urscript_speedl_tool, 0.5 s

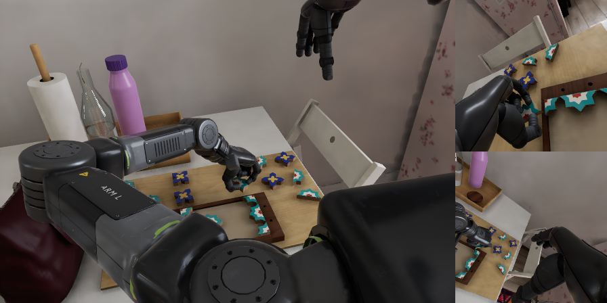R 139 212 570, 0 100 0, -15 0 99, 96, tips 15 -12 123, 21 106 124, 4 106 125, -13 107 122, -28 104 102. L 5 567 654, -1 100 0, -81 -1 -58, 8, tips 18 -30 107, 19 -62 109, 7 -44 64, -10 -41 57, -22 -41 52. Base. Camera 621, -3 57 82, 100 6 0

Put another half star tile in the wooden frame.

speedl(in_tool([0.000, 0.000, 0.000, 0.00, 0.00, 0.00]), a=5) # right
rq_move(0) # right
set_thumb([0.000, 0.000, 0.000]) # right
set_index([0.000, 0.000, 0.000]) # right
set_middle([0.000, 0.000, 0.000]) # right
set_ring([0.000, 0.000, 0.000]) # right
set_little([0.000, 0.000, 0.000]) # right
speedl(in_tool([0.073, 0.053, 0.001, 0.00, 0.00, -0.69]), a=5) # left
rq_move(255) # left
set_thumb([0.000, 0.000, 0.000]) # left
set_index([0.000, 0.001, -0.002]) # left
set_middle([0.000, -0.002, -0.002]) # left
set_ring([-0.002, -0.003, -0.002]) # left
set_little([-0.001, -0.003, -0.001]) # left
set_base([0.000, 0.000, 0.000])
